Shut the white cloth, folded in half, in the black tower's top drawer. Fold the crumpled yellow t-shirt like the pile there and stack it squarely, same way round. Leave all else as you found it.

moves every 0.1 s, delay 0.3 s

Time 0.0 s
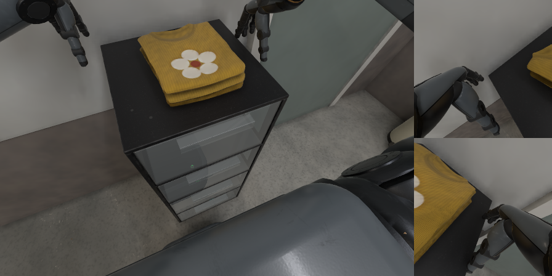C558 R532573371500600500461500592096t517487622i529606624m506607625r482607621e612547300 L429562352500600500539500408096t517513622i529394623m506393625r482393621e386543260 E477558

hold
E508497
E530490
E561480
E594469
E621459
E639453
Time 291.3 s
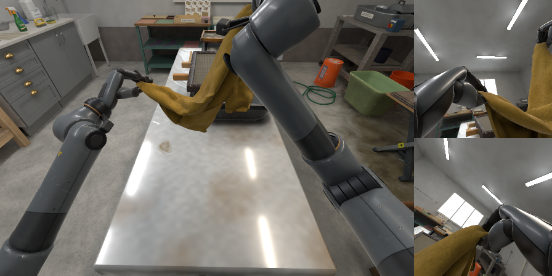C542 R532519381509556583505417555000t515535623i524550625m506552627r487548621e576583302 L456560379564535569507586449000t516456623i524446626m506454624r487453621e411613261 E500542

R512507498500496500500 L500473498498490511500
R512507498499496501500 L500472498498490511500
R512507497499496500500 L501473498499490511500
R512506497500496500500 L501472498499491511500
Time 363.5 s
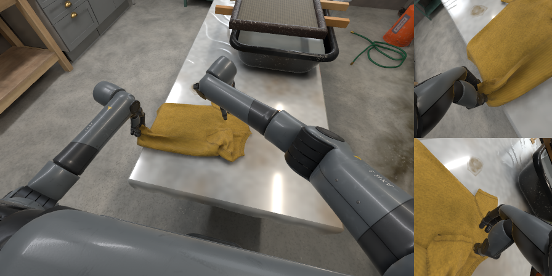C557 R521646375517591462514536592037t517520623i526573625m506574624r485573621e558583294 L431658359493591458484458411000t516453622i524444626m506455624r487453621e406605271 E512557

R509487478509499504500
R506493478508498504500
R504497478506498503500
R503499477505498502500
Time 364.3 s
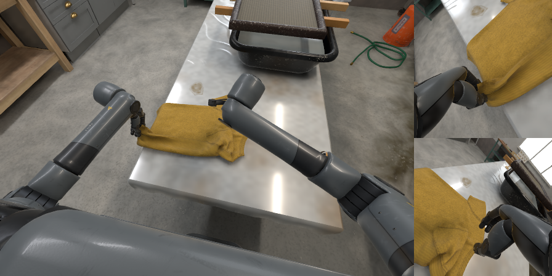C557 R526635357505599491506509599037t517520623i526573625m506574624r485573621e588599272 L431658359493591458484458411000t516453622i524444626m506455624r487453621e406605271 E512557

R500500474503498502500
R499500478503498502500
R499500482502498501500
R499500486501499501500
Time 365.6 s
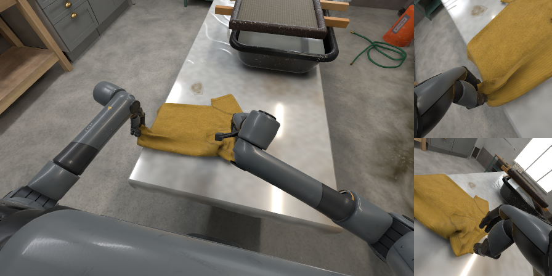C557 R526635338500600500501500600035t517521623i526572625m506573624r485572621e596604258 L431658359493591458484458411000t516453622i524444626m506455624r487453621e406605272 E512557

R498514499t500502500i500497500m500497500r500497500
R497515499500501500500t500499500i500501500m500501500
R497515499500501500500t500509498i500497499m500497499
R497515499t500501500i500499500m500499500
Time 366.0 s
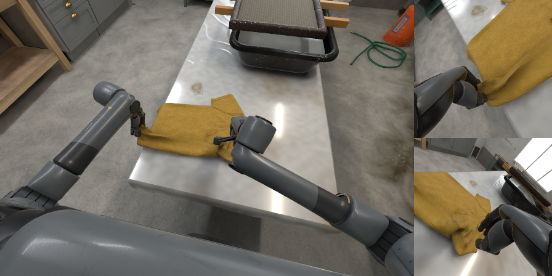C557 R525641338500600500502500600015t517531623i525562624m506562624r486563621e595605256 L431658359493591458484458411000t516453622i524444626m506455624r487453621e406605272 E512557

R498515499501501500500t500506498i500497499
R498516499501502500500t502516494i499490497m500495498e498502498
R497515499t500501500i500499500m500499500
R497515499500501500500t501508498i500496499m500497499
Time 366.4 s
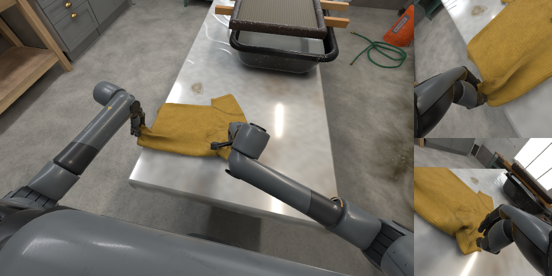C557 R524647338500600500503500600009t517535623i525560624m506560624r486560621e593607255 L431658359493591458484458411000t516453622i524444626m506455624r487453621e406605271 E512557

R498515499t499490504i500505502m500503502
R497515498500501500500
R497515498
R498514499500501500500m500501500
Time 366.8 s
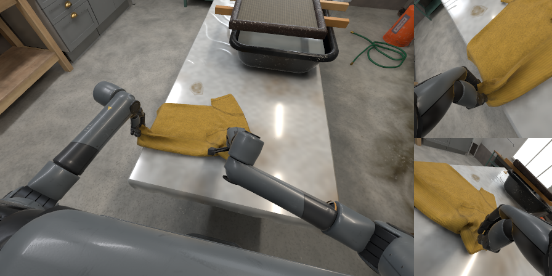C557 R523654337500600500505500600000t518542621i524556623m506558623r486560621e592608254 L431658359493591458484458411000t516453622i524444626m506455624r487453621e406605271 E512557

R498512499t500499500
R498509499500501500500
R499506500
R500503500
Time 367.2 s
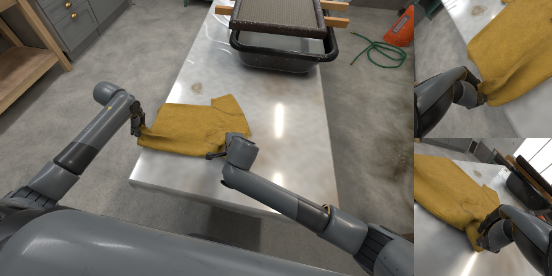C557 R522660337500600500506500600010t517533624i525560625m506560625r486560621e590610253 L431658359493591458484458411000t516453622i524444626m506455624r487453621e406605272 E512557

hold
hold
hold
hold
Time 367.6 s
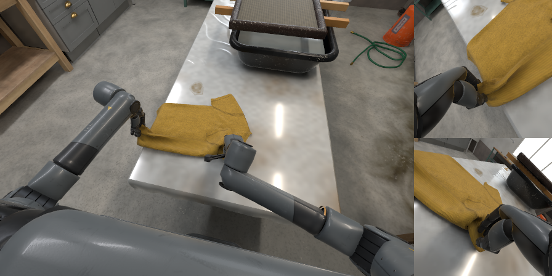C557 R522663337500600500507500600010t517533624i525560625m506560625r486560621e589610253 L431658359493591458484458411000t516453622i524444626m506455624r487453621e406605271 E512557

R500501500
hold
R500501500
R500501500
R500502500
hold
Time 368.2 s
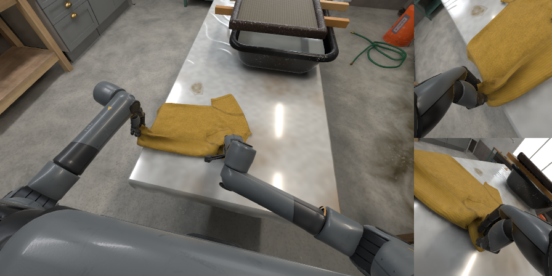C557 R522663337500600500507500600010t517533624i525560625m506560625r486560621e589610253 L431658359493591458484458411000t516453622i524444626m506455624r487453621e406605272 E512557

R500501499
hold
hold
hold
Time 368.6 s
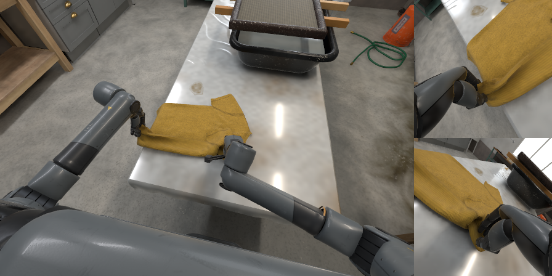C557 R522663337500600500507500600010t517533624i525560625m506560625r486560621e589610253 L431658359493591458484458411000t516453622i524444626m506455624r487453621e406605272 E512557

hold
R501501500
R503501500500499500500
R504501500500498500500
R505501500500498500500
R506502500500498500500
R506502499500498500500
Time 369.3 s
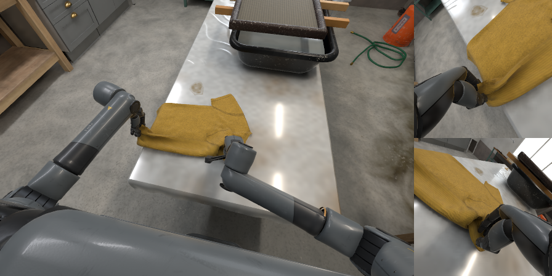C557 R522664337500600500506500600010t517533624i525560625m506560625r486560621e590610252 L431658359493591458484458411000t516453622i524444626m506455624r487453621e406605272 E512557

R506501499500498500500
R506501499500498500500
R506501500500498500500
R506501500500498500500
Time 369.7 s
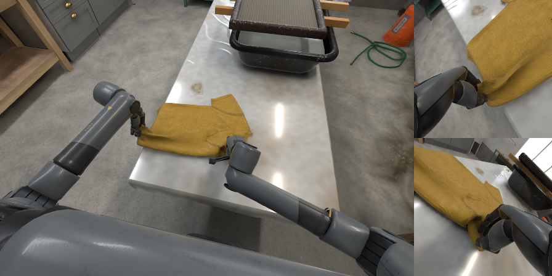C557 R525664336500600500503500600010t517533624i525560625m506560625r486560621e592609251 L431658359493591458484458411000t516453622i524444626m506455624r487453621e406605272 E512557

R506501500500498500500
R506501499500498500500
R506501499500498500500
R507501500500498500500
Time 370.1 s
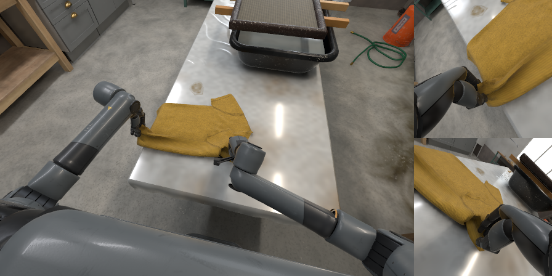C557 R527665336500600500500500600010t517533624i525560625m506560624r486560621e595608251 L431658359493591458484458411000t516453622i524444626m506455624r487453621e406605272 E512557

R507501500500498500500t499499500
R506501500500498500500
R505501500500498500500
R504501500i500501500
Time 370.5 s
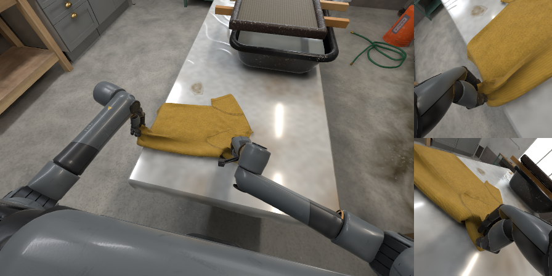C557 R530665336500600500497500600010t517534624i525560625m506560624r486560621e597607250 L431658359493591458484458411000t516453622i524444626m506455624r487453621e406605272 E512557

R503501500500499500500
R502501500
hold
hold
